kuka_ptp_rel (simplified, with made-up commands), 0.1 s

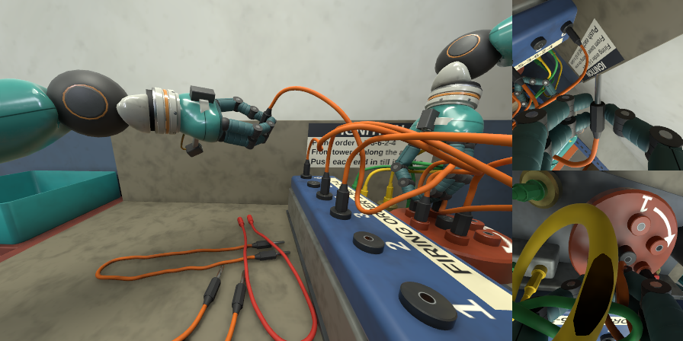R joints 100 82 -94 93 -57 75 15, 458 -309 963, -14 29 -95, -98 -18 9, 3, tips 0 -13 145, 12 8 146, -12 7 147. L joints 58 46 -42 111 65 -19 -131, 531 -45 1085, 45 -89 -5, 68 31 66, 9, tips 0 13 144, 12 -13 146, -12 -12 146. Torso joints 469. Base. Head -4 13. Camera 201 -7 1070, 97 -7 -23, -7 -100 0

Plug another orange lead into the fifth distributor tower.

R: GRIP(0.0)
L: GRIP(0.0)
